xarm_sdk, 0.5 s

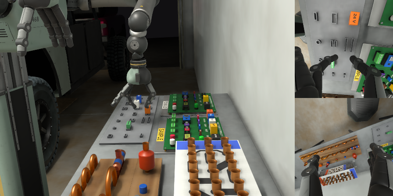R 405 -359 375, 0 0 -100, 0 100 0, 126, tips 0 -75 145, 23 74 147, 0 74 147, -23 74 147. L 435 115 83, -2 0 -100, 95 30 -2, 30, tips 0 25 145, 23 -103 129, 0 -23 147, -23 -102 130. Base. Camera 929 -999 448, -37 89 -27, 93 37 -6
right.set_servo_cartesian([404.5, -358.6, 374.5, -179.9, -0.1, -180.0])
right.set_gripper_position(850)
right.move_thumb(0.0, -75.3, 145.1)
right.move_index(23.0, 73.7, 146.7)
right.move_middle(0.0, 73.7, 146.7)
right.move_ring(-23.0, 73.7, 146.7)
left.set_servo_cartesian([435.1, 114.8, 83.4, -179.1, -0.3, 107.3])
left.set_gripper_position(201)
left.move_thumb(0.0, 24.7, 144.8)
left.move_index(23.0, -102.5, 129.3)
left.move_middle(0.0, -22.9, 146.8)
left.move_ring(-23.0, -102.2, 129.6)
base.move(0.0, 0.0, 0.0)

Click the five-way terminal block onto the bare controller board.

right.set_servo_cartesian([404.4, -359.7, 373.8, -180.0, -0.1, -180.0])
right.move_index(23.0, 73.6, 146.8)
right.move_middle(0.0, 73.6, 146.8)
right.move_ring(-23.0, 73.6, 146.8)
left.set_servo_cartesian([415.2, 44.5, 62.8, -180.0, 0.0, 107.4])
left.set_gripper_position(205)
left.move_thumb(0.0, 24.5, 144.5)
left.move_index(23.0, -102.9, 129.4)
left.move_middle(0.0, -23.2, 146.9)
left.move_ring(-23.0, -102.5, 129.4)
base.move(0.0, -0.1, 0.0)
